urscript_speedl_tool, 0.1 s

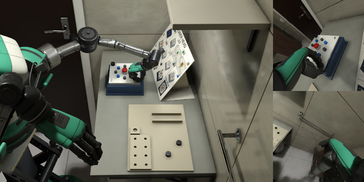R -146 607 435, 0 100 0, 98 0 -19, 96, tips 15 -12 123, 21 106 124, 4 106 125, -13 107 122, -28 104 102. L 14 1061 1211, -1 100 1, 84 1 -54, 19, tips 15 -28 124, 24 -63 125, 6 -61 125, -10 -40 66, -22 -39 60. Base. Camera 1154, 1 69 72, 100 -1 0

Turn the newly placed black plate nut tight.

speedl(in_tool([0.000, 0.000, 0.000, 0.00, 0.00, 0.00]), a=5) # right
rq_move(0) # right
set_thumb([0.000, 0.000, 0.000]) # right
set_index([0.000, 0.000, 0.000]) # right
set_middle([0.000, 0.000, 0.000]) # right
set_ring([0.000, 0.000, 0.000]) # right
set_little([0.000, 0.000, 0.000]) # right
speedl(in_tool([0.000, 0.000, 0.000, 0.01, -0.02, 1.99]), a=5) # left
rq_move(251) # left
set_thumb([0.001, -0.012, -0.007]) # left
set_index([-0.001, 0.010, -0.005]) # left
set_middle([0.000, 0.013, -0.008]) # left
set_ring([0.000, 0.000, 0.000]) # left
set_little([0.000, 0.000, 0.000]) # left
set_base([0.000, 0.000, 0.00])
